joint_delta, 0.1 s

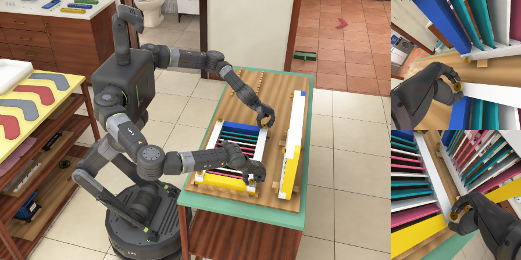R joints 81 40 -87 73 89 -46 -10, 612 -190 80, 0 0 -100, 76 65 0, 29, tips 15 25 124, 24 69 125, 7 68 125, -10 41 65, -22 40 59. L joints 78 30 -84 81 41 -84 89, 611 193 80, 1 -1 -100, -82 -57 0, 29, tips 15 -25 124, 24 -69 126, 6 -69 126, -10 -41 66, -21 -39 58. Torso joints 291. Base. Camera 703 -1222 1171, -24 74 -63, 96 28 -3

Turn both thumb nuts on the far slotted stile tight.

R478459563386651400162499t500501500i500500500m500500500r500499501l501499501 L506434503420508390643499t500500500i500500500m500500500r500500500l500500500 T499 B500500500
